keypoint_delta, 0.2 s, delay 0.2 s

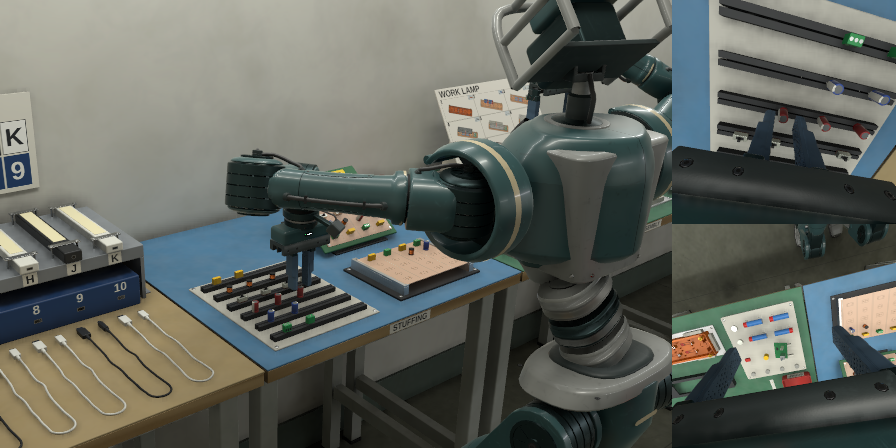R 467 422 1682, 0 100 0, -77 0 -64, 110. L -48 687 1438, 0 100 0, -77 0 -64, 23. Base. Camera 732, 1 37 93, 100 -3 0

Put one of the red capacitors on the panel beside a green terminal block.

R500500500 L502510502501501499501501499 B500500500
